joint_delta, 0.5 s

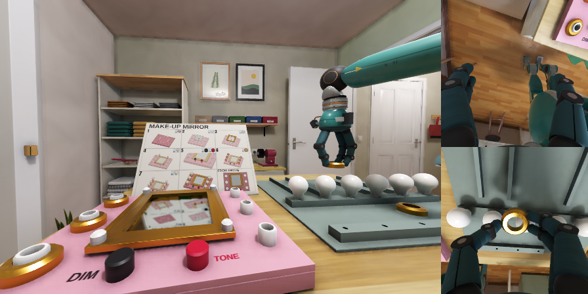R joints 87 99 -60 89 -79 92 -69, 478 -491 122, 0 -1 -100, -11 -99 1, 41, tips 0 -29 145, 12 28 146, -12 29 146. L joints 28 120 22 127 -52 91 -40, 320 301 218, 0 0 -100, 0 -100 0, 126, tips 0 75 145, 12 -74 147, -12 -74 147. Torso joints 414. Base. Head -20 2. Camera 185 -31 175, 94 -34 -3, -34 -94 0

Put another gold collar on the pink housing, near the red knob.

R557504500713536504716485t500510497i500493498m500492498 B500500500
